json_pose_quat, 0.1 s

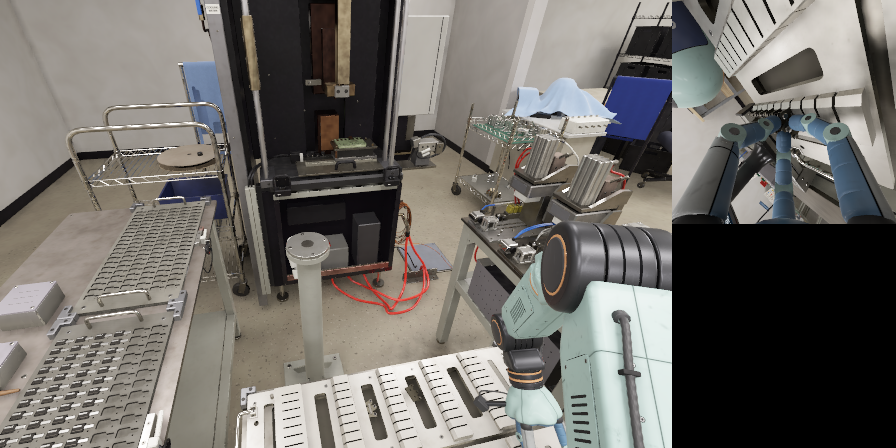R 237 -238 839, -69 2 -72, 37 -85 -37, 11, tips 0 -13 147, 13 8 147, -11 6 146. Base. Camera 60 193 1550, 82 -16 -54, -19 -98 0
{"arm": {"position": [0.237, -0.238, 0.839], "rotation": [0.109, -0.894, -0.248, 0.357], "gripper": 0.011, "thumb": [0.000, -0.013, 0.147], "index": [0.013, 0.008, 0.147], "middle": [-0.011, 0.006, 0.146]}, "base": [0.000, 0.000, 0.000]}

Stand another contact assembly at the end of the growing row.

{"arm": {"position": [0.238, -0.238, 0.838], "gripper": 0.017, "thumb": [0.000, -0.016, 0.147], "index": [0.016, 0.009, 0.147], "middle": [-0.014, 0.008, 0.147]}}
